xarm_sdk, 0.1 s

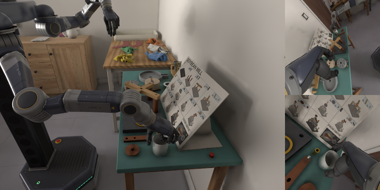R 664 -404 798, 0 0 -100, 99 11 0, 81, tips 15 -2 124, 24 95 126, 6 95 126, -10 40 66, -21 39 59. L 441 206 1101, 0 0 -100, -45 89 0, 40, tips 15 -19 124, 24 -74 125, 7 -74 125, -10 -40 66, -21 -39 60. Base. Camera 558 -886 1301, 6 86 -51, 100 -7 -1
right.set_servo_cartesian([663.9, -404.2, 797.8, 179.8, 0.1, 96.1])
right.set_gripper_position(720)
right.move_thumb(15.1, -1.6, 124.1)
right.move_index(24.0, 94.7, 125.8)
right.move_middle(6.3, 94.8, 125.7)
right.move_ring(-9.6, 39.8, 65.7)
right.move_little(-21.4, 38.6, 59.2)
left.set_servo_cartesian([441.0, 206.2, 1100.9, -179.9, 0.1, -153.1])
left.set_gripper_position(352)
left.move_thumb(14.8, -19.4, 124.1)
left.move_index(24.0, -74.0, 125.3)
left.move_middle(6.7, -74.4, 125.0)
left.move_ring(-10.1, -40.3, 66.2)
left.move_little(-21.5, -39.5, 59.7)
base.move(0.0, 0.0, 0.0)

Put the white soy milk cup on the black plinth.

right.set_servo_cartesian([663.8, -404.1, 797.8, 179.8, 0.1, 96.1])
right.set_gripper_position(629)
right.move_thumb(15.1, 8.4, 125.1)
right.move_index(24.0, 88.2, 125.8)
right.move_middle(6.3, 87.3, 125.7)
right.move_ring(-9.8, 40.2, 65.0)
right.move_little(-21.2, 38.5, 59.0)
left.set_gripper_position(353)
left.move_thumb(14.9, -19.4, 124.1)
left.move_ring(-10.2, -40.2, 66.2)
left.move_little(-21.3, -39.5, 59.9)
base.move(0.2, 0.1, 0.0)
